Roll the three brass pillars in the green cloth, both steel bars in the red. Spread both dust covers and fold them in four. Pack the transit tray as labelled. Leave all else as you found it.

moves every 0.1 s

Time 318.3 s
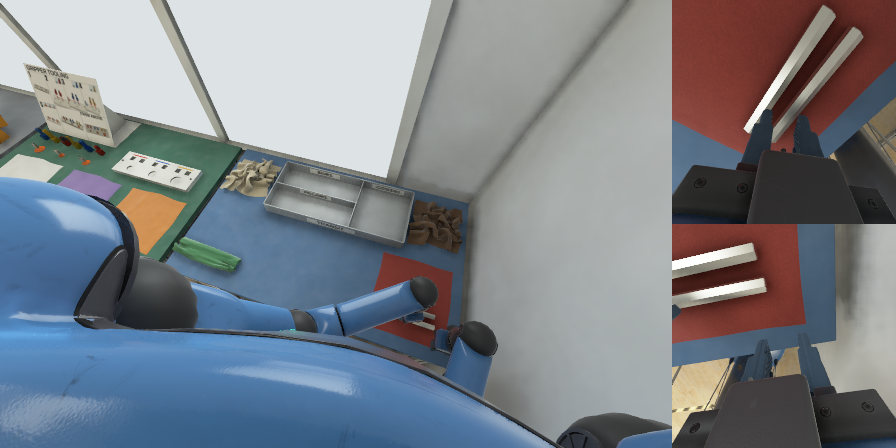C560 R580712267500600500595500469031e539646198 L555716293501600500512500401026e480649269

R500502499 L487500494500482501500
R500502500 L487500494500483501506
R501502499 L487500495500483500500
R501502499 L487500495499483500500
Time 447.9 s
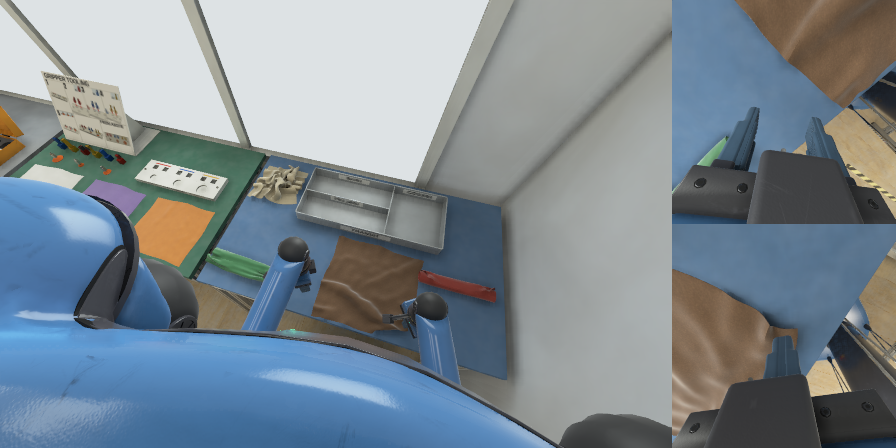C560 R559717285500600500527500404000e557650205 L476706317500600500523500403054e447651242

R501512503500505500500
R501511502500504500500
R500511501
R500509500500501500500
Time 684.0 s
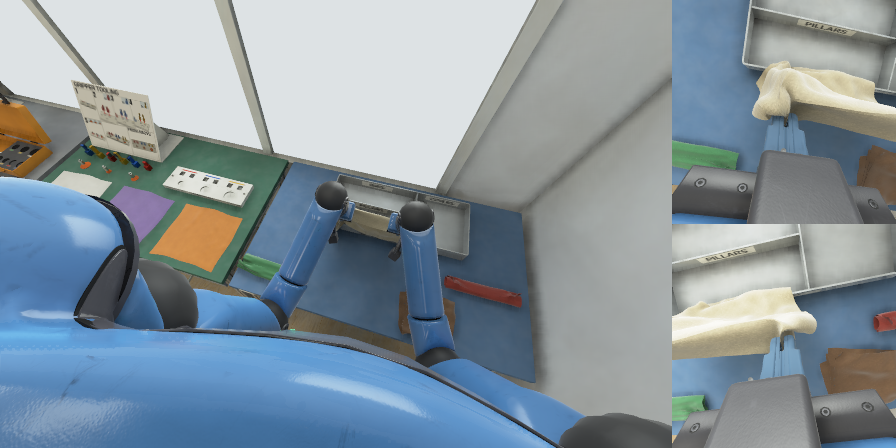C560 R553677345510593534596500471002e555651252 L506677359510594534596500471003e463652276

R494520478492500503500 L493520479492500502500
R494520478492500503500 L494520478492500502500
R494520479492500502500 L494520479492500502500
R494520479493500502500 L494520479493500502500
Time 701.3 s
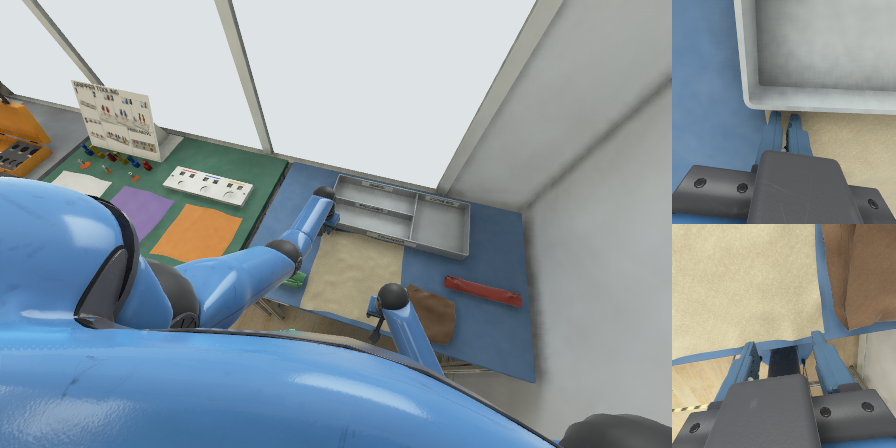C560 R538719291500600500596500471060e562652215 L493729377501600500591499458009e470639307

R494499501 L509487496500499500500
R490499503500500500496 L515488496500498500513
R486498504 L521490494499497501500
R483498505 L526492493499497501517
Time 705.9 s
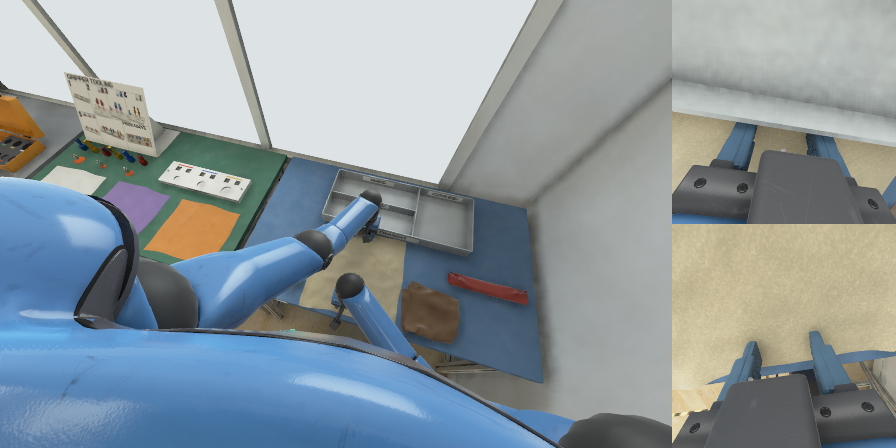C560 R511724299500600500596500471056e555653233 L529724368500600500596500471056e488631309

R500502500 L500502500
R500503500 L500503500
R500504500
L500504500
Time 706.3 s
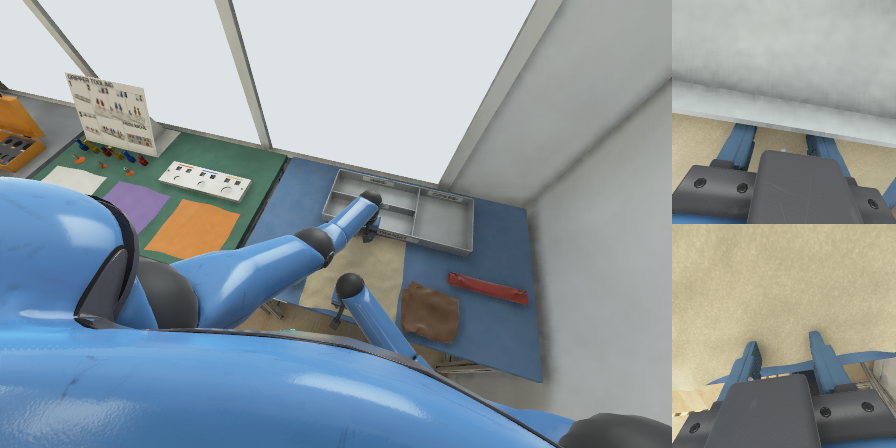C559 R511725300500600500596500471055e554653234 L529725369500600500596500471056e489630311

hold
hold
R500504500499500500494 L499504499500500500494
hold
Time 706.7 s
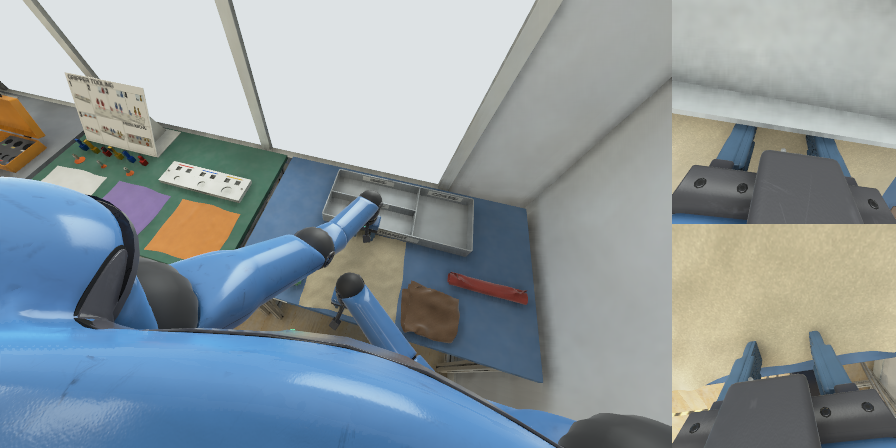C559 R511725300500600500596500471056e554653234 L530725369500600500596500471056e489630311

hold
hold
R501503499
hold
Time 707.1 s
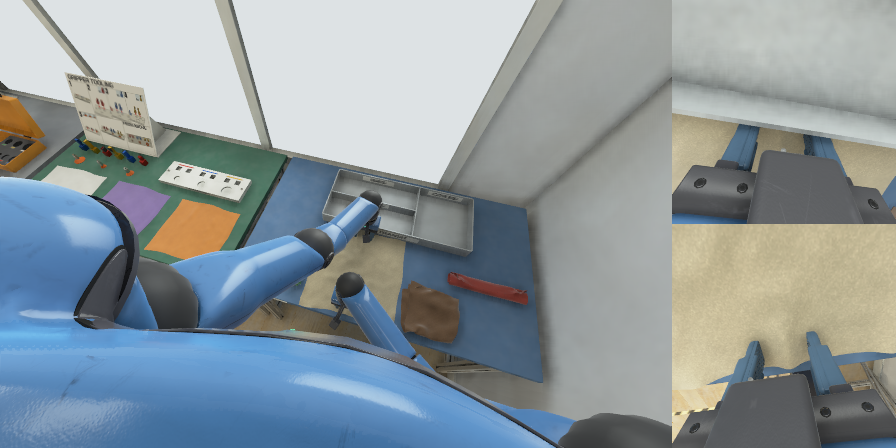C559 R511725300500600500596500471050e554653234 L530725369500600500596500471050e489631310

R501504499500500500495 L499504499499500500495
L499503499
R501504499500500500495 L499503499500500500495
hold
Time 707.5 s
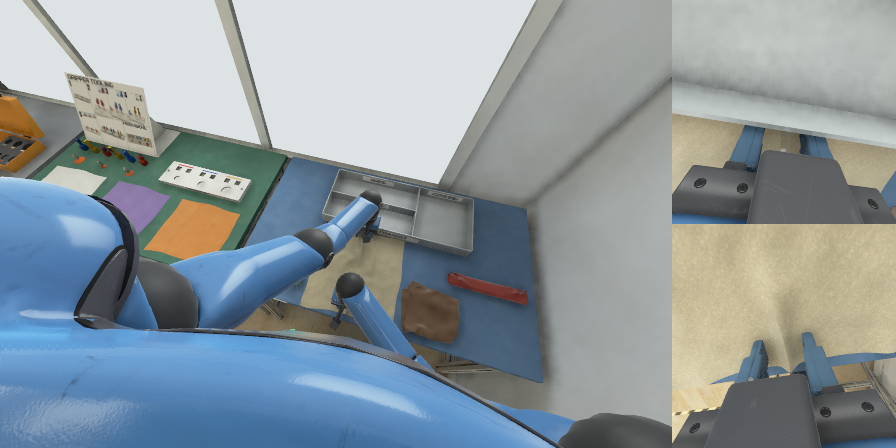C559 R511725300500600500596500471040e554653234 L530725369500600500596500471041e489631310

R501503500 L499504499
hold
L499504499499500500497
R501504500 L499504499499500500496
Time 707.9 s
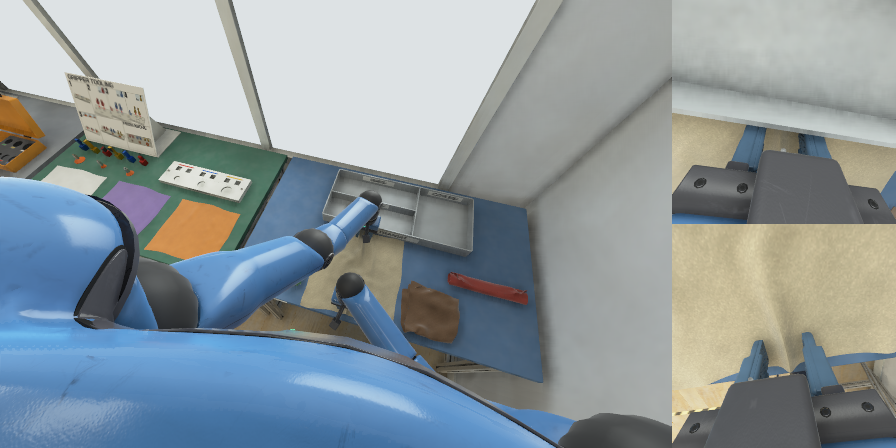C559 R511725300500600500596500471040e555653234 L530725369500600500596500471038e489631310

R501504499500500500494 L499503499499500500497
hold
L499504499
R501503500
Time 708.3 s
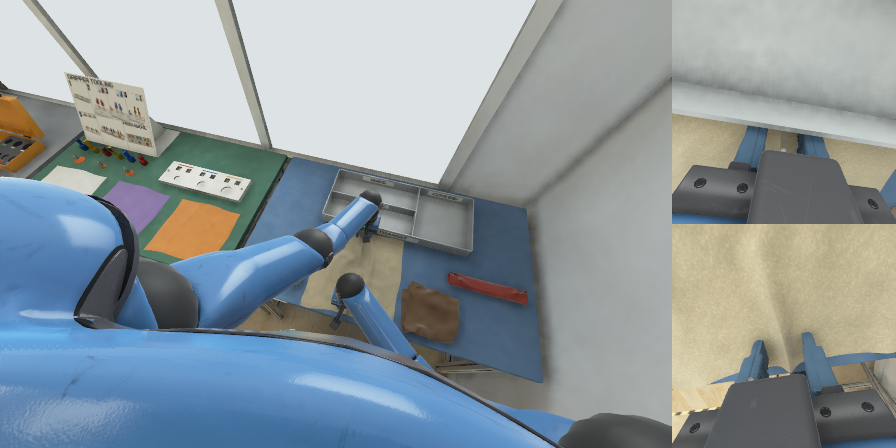C559 R511725300500600500596500471035e555653234 L529725369500600500596500471035e489631310

hold
R501504500
R501504500500500500495 L499504499500500500495
hold
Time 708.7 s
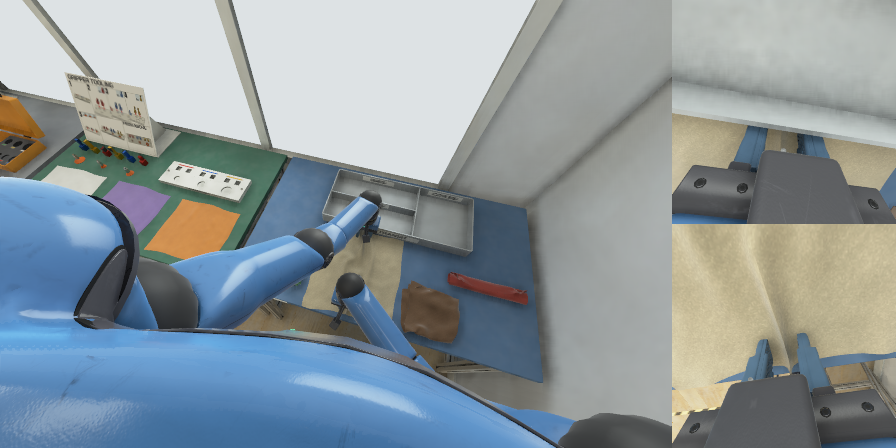C559 R511725300500600500596500471030e555653234 L529725369500600500596500471035e489631310

hold
hold
hold
L499504499499500500497
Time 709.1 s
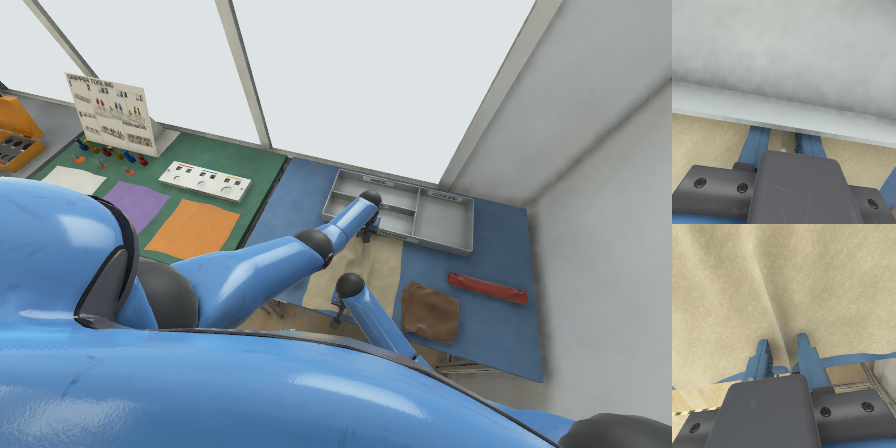C559 R511725300500600500596500471030e555653234 L529725369500600501596500471031e489631310

hold
hold
R501504500500500500495 L499504499500500500497
hold
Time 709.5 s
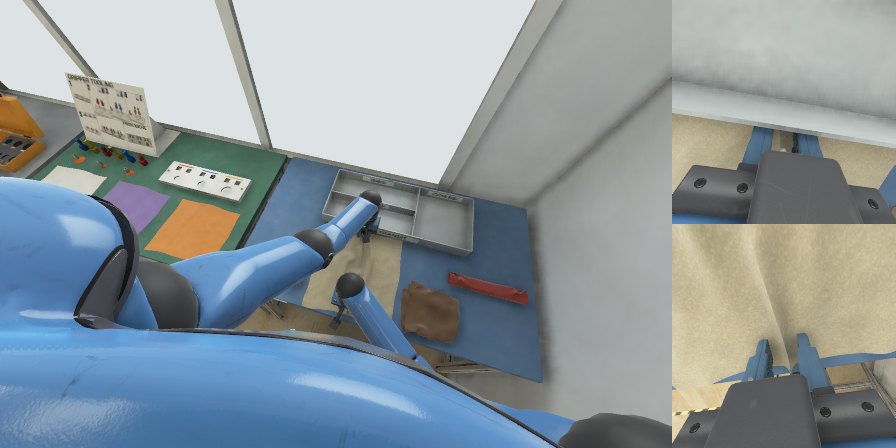C559 R511725300500600500596500471030e555653234 L529725369500600501596500471025e488631310

hold
hold
R501504499500500500495 L500504499499500500495
hold
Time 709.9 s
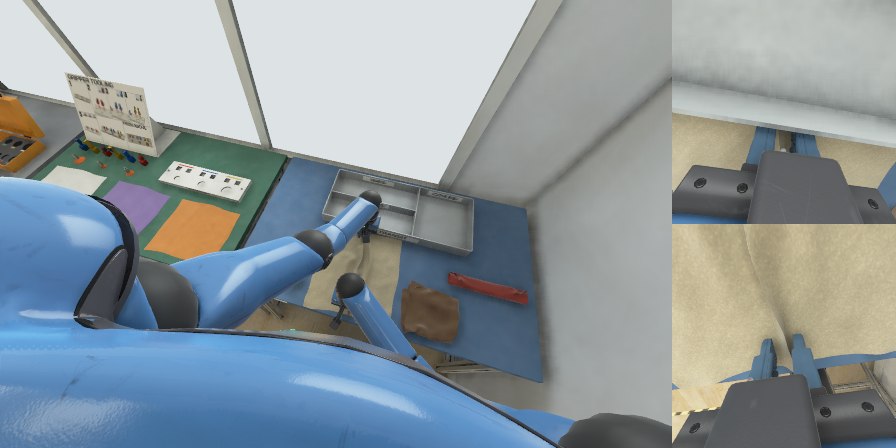C559 R511725300500600500596500471021e555653234 L530725369500600501596500471021e489631310

R500504500499500499497 L499504499499500500497
hold
R501504500500500500496 L499504499500500500496
hold
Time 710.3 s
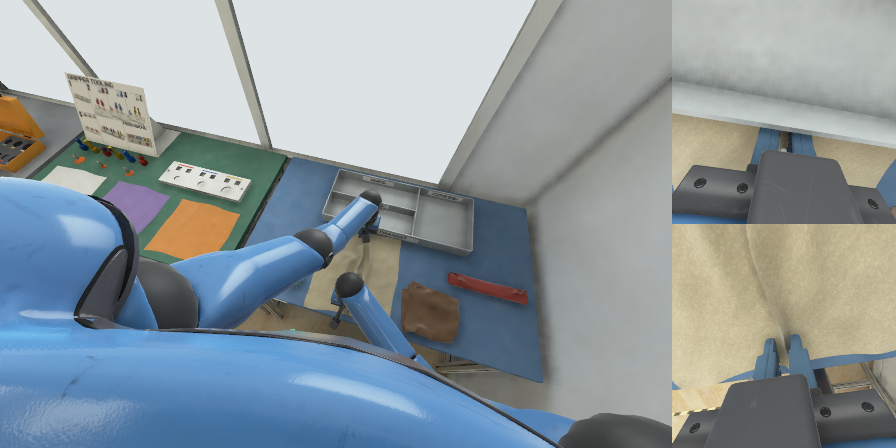C559 R511725300500600500596500471015e554653234 L529725369500600501596500471015e488631310

R501503499500500500492 L499504499499500500492
R501504499500500500492 L499504499499500501492
hold
hold
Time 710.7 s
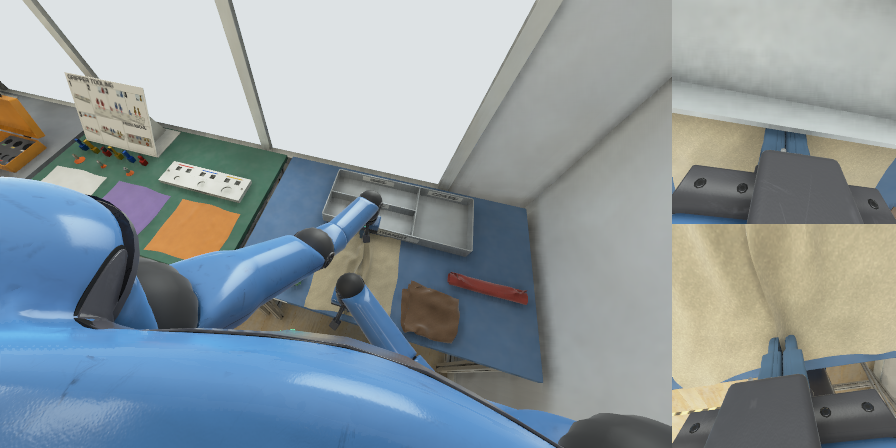C559 R511725300500600500596500471005e554653234 L529725369500600500596501471005e489630311

hold
hold
L499503499
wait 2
L499504499
R501503499
hold
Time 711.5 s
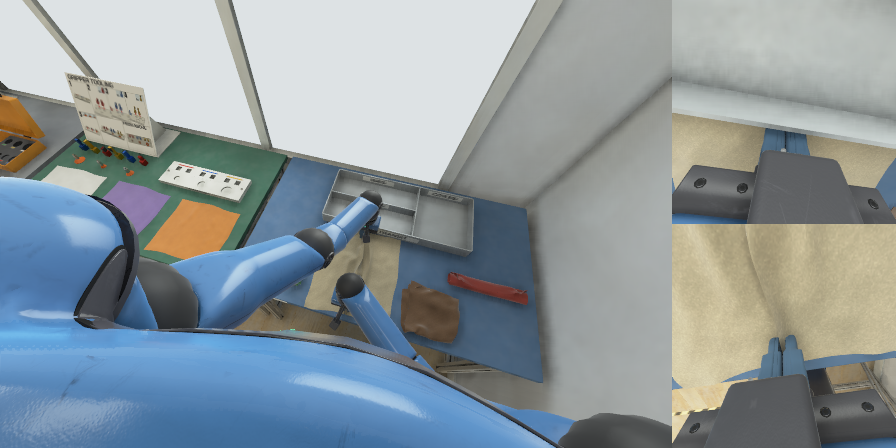C559 R511725300500600500596500471005e555653234 L530725369500600500596500471005e489630311

R501504500 L499503499
hold
hold
L499504499
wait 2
L499503499
hold
L499504499
hold
R501503500
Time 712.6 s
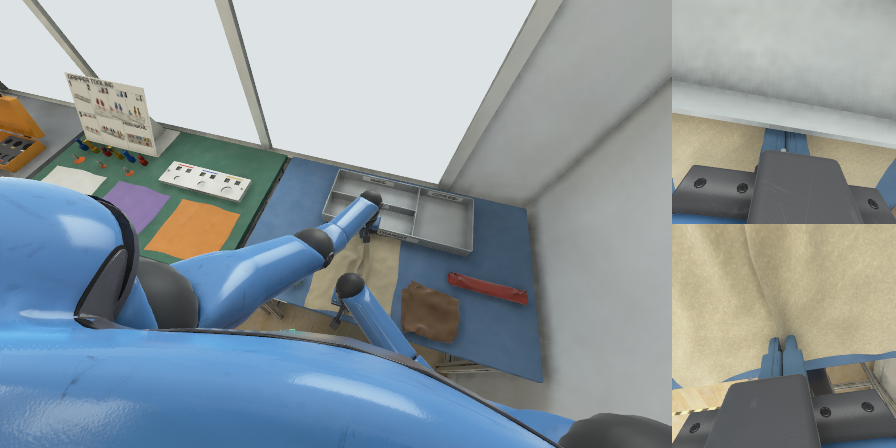C559 R511725300500600500596500471005e555653234 L530725369500600500596500471005e489630310

hold
R501504500 L499503499
hold
hold
L499504499
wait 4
L499503499
hold
hold
R501503500 L499504499
hold
R501504500
hold
hold
L499503499
hold
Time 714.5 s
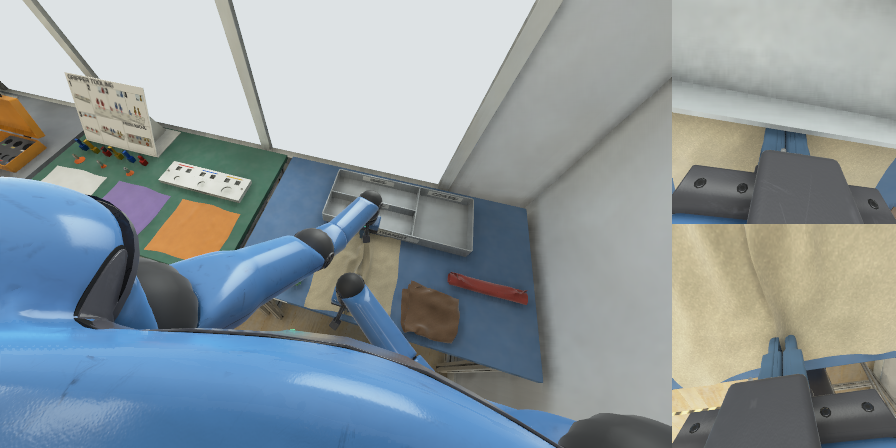C559 R511725300500600500596500471005e555653234 L529725369500600500596500471005e489631310

hold
L499504499
hold
R501503500
hold
R501504500
L499503499
hold
hold
L499504499
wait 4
R501503500 L499503499
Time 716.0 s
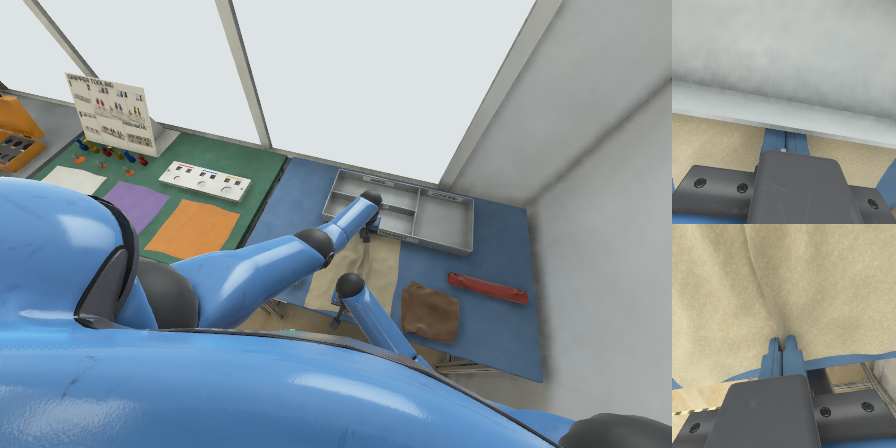C559 R511725300500600500596500471005e555653234 L530725369500600500596500471005e489630311

R501502500 L499502499
R501500500 L499500499
R501497500500500500495 L499497499
R500494499 L500494500500500499495
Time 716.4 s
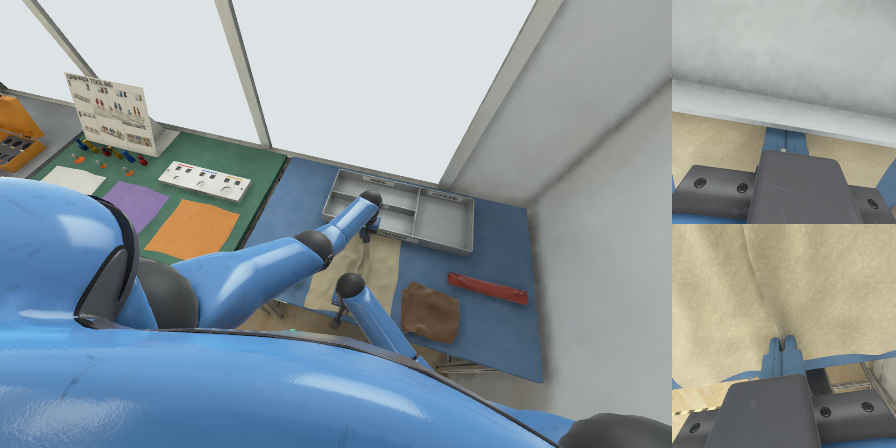C560 R511724299500600500596500471004e555653233 L529724368499600500596501471004e488632309

R499491499 L500491500
R499489499 L500489498
R500486500 L500486499501500500500
R500484500501500500500 L500484499
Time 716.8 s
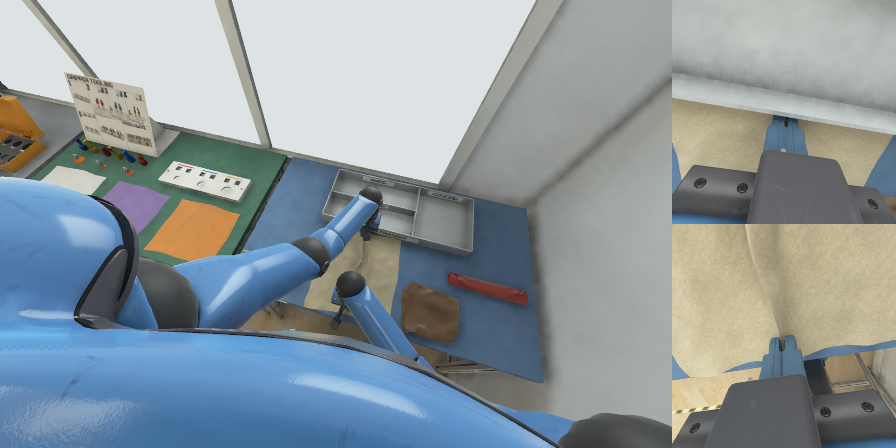C559 R511719299500600500596500471004e555653233 L529719368500600501596500471003e486635306

R499483499 L500482499501500500500
R499482499501500499500 L500482499
R500481499501500499500 L500482498501500500500
R500481499501500499500 L500481498502501499500
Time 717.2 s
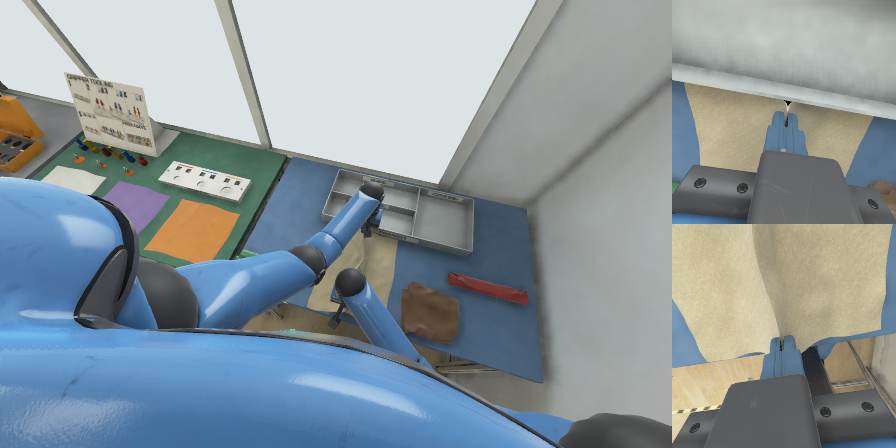C560 R511711299500600502596500471002e556653231 L529711368501600502596500471003e484638302

R499481499502500499500 L500481499
R499481499 L501481499502500500500
R500481499502500499500 L502481499502499500500
R501481499503500499500 L502481499503500499500
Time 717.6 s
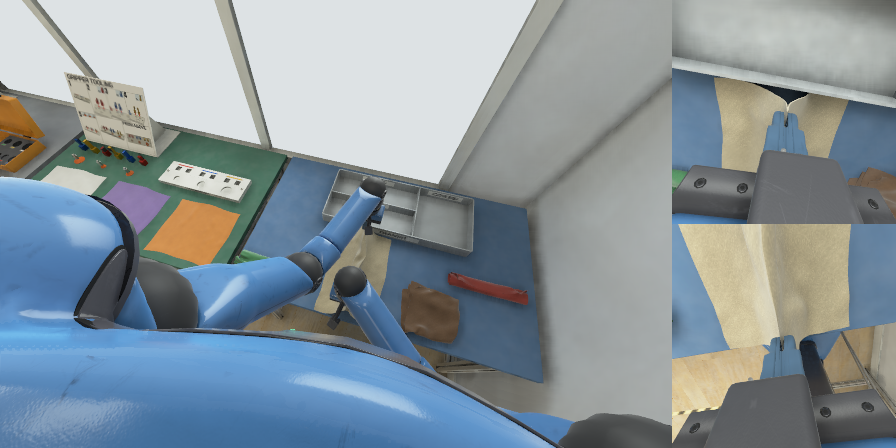C560 R511703299501600505596500471002e556653231 L530703367502600506596500471003e482640299

R501482499504500499500 L502481499504500499500
R500482499504501499500 L501482498503500499500
R500481498503501499500 L502481498503500499500
R501481498503500499500 L502481498504500499500
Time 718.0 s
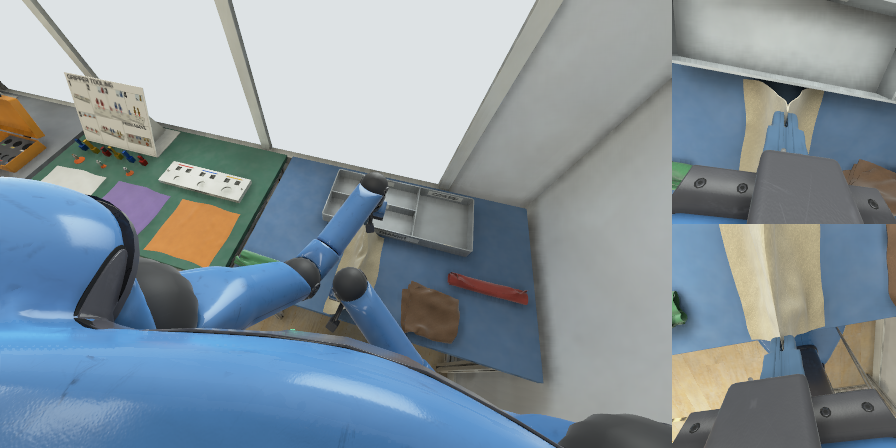C559 R511694298503599511596501471002e557653230 L531694367504599511596500471003e481642296

R501482499503500499500 L502482498504500499500
R501484499503500498500 L502484499503500499500
R500486499503500499500 L502486499502500499500
R500490499502500499500 L501490499502500500500
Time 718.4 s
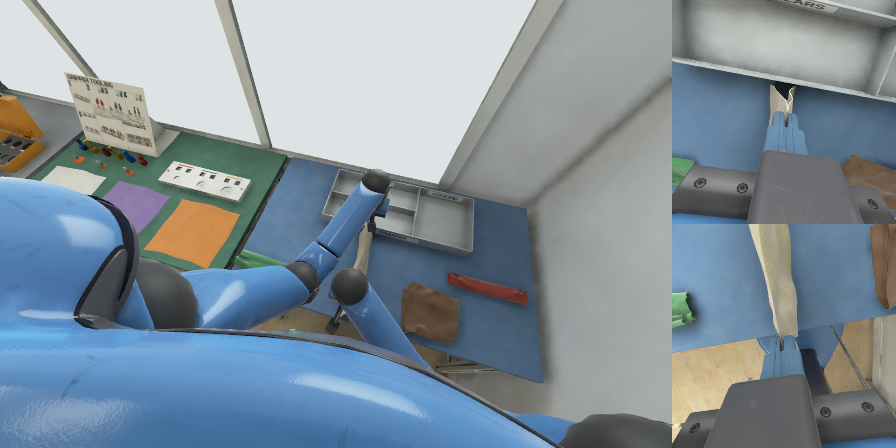C560 R511687298504599515596501471002e557653229 L531687366505599516596499471003e480643294

R500494500501500499500 L500494500
L500497500
R500499500
hold
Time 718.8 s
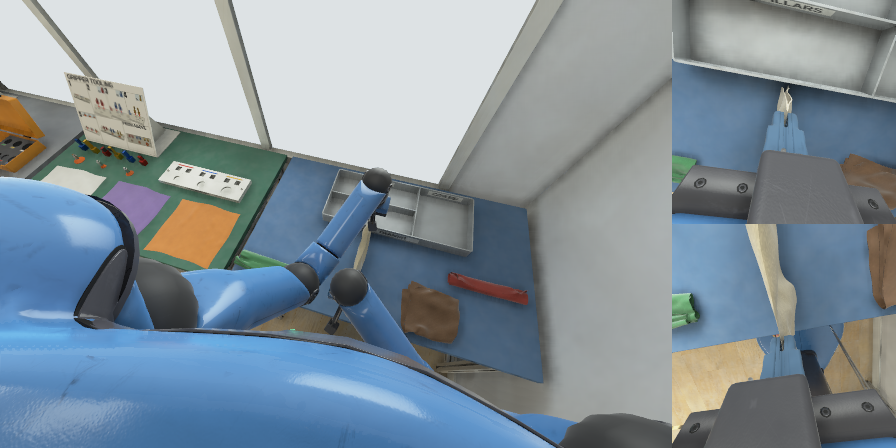C560 R511686297505599516596500471002e557653230 L532685366505598517596500471003e480643294

hold
hold
hold
hold
